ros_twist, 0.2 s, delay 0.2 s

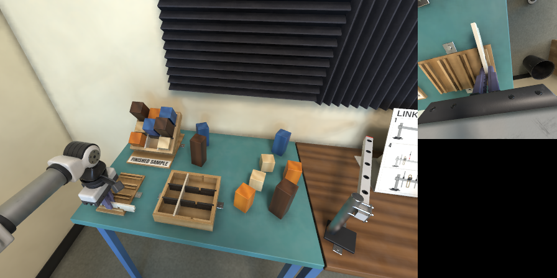R 686 236 30, 1 -1 -100, -94 35 -1, 5. Base. Camera 254 -15 610, 77 -14 -63, -18 -98 0

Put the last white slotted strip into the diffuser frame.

twist: {linear: {x: 0.002, y: -0.020, z: 0.109}, angular: {x: 0.00, y: 0.00, z: 0.13}}
gripper: {position: 0.000}
cmd_vel: {linear: {x: 0.000, y: 0.000}, angular: {z: 0.00}}
